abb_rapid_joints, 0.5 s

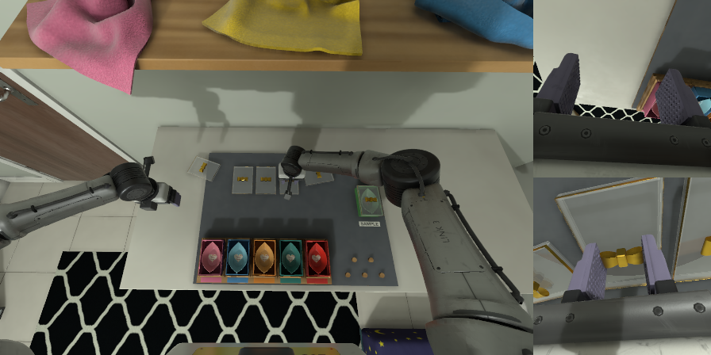R joints 68 15 -117 69 78 -53 -117, 518 -92 31, 0 0 -100, 1 100 0, 39. L joints 63 66 -96 116 65 -69 55, 392 335 167, 0 0 -100, -1 -100 0, 81. Torso joints 499. Base. Head 0 69. Camera 216 0 823, 36 0 -93, 0 -100 0
T_ROB_R: MoveAbsJ [67.8,15.5,-116.6,69.4,78.3,-53.2,-116.7], vmax, fine, tool0;
T_ROB_R: g_MoveTo 39.4;
T_ROB_L: MoveAbsJ [63.0,65.9,-95.7,115.9,65.4,-68.6,54.9], vmax, fine, tool0;
T_ROB_L: g_MoveTo 80.6;
Set_torso [499.5];
Set_base [0.0,0.0,0.0];
Set_head [0.1,68.7];

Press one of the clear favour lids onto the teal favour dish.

T_ROB_R: MoveAbsJ [70.0,18.3,-117.2,78.3,75.1,-54.6,-110.2], vmax, fine, tool0;
T_ROB_R: g_MoveTo 36.7;
T_ROB_L: MoveAbsJ [62.9,65.9,-95.7,116.0,65.4,-68.5,55.0], vmax, fine, tool0;
Set_base [-0.1,-0.2,0.0];
Set_head [0.2,68.7];
